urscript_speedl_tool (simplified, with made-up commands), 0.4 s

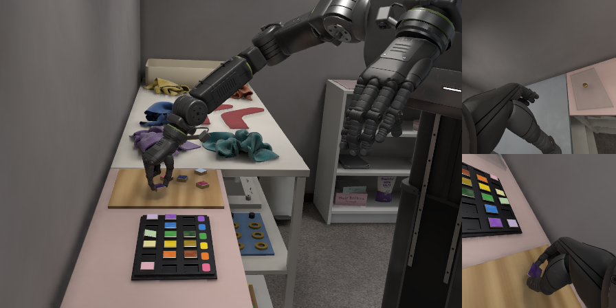R -156 476 1132, 0 100 1, -79 0 -62, 13, tips 13 21 104, 13 55 106, 5 38 53, -9 35 47, -18 35 43. L 178 159 559, 0 100 0, 75 0 66, 81, tips 13 10 103, 18 -89 104, 3 -90 105, -11 -90 102, -24 -88 86. Base. Camera 519, 2 32 95, 100 -5 0

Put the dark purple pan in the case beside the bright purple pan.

right: speedl(in_tool([0.107, 0.012, 0.000, -0.01, -0.01, -0.71]), a=5)
right: rq_move(255)
right: set_thumb([0.004, 0.001, 0.001])
right: set_index([0.000, 0.000, 0.000])
right: set_middle([0.000, 0.000, 0.000])
right: set_ring([0.000, 0.002, -0.003])
right: set_little([0.000, 0.000, 0.000])
left: speedl(in_tool([0.000, 0.000, 0.000, 0.00, 0.00, 0.00]), a=5)
left: rq_move(0)
left: set_thumb([0.000, 0.000, 0.000])
left: set_index([0.000, 0.000, 0.000])
left: set_middle([0.000, 0.000, 0.000])
left: set_ring([0.000, 0.000, 0.000])
left: set_little([0.000, 0.000, 0.000])
set_base([0.000, 0.000, 0.000])
